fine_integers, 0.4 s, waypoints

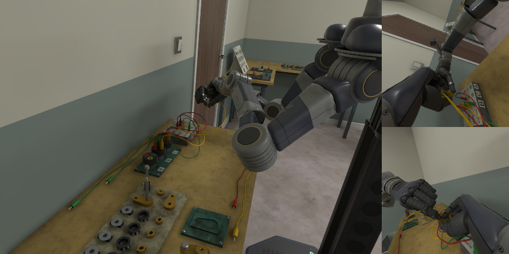R 527 -80 995, -34 82 -45, 71 54 46, 1, tips 15 35 124, 17 56 125, 7 46 63, -10 43 56, -22 41 51. L 506 -68 1012, 59 -21 -78, -13 93 -34, 7, tips 15 -31 124, 16 -63 125, 7 -43 74, -10 -40 66, -22 -39 60. Base. Camera 268 914 1333, 28 -87 -40, -94 -33 6
52695,-8044,99550,-6970,-20993,-10293,95,1512,3463,12429,1660,5560,12513,662,4557,6318,-1050,4276,5621,-2191,4138,5118,50569,-6814,101157,-3061,24920,-3894,746,1482,-3059,12447,1560,-6278,12518,669,-4330,7355,-998,-3994,6606,-2166,-3869,5977,0,0,0

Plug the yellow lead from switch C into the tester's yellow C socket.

52679,-8047,99559,-6971,-20991,-10291,5,1685,4552,12108,1804,4572,12157,658,4523,6328,-1026,4263,5608,-2132,4091,5154,50566,-6825,101162,-3063,24920,-3896,21,1490,-3778,12452,1560,-5701,12528,665,-4335,7370,-1007,-3997,6625,-2143,-3862,5978,-4,5,0
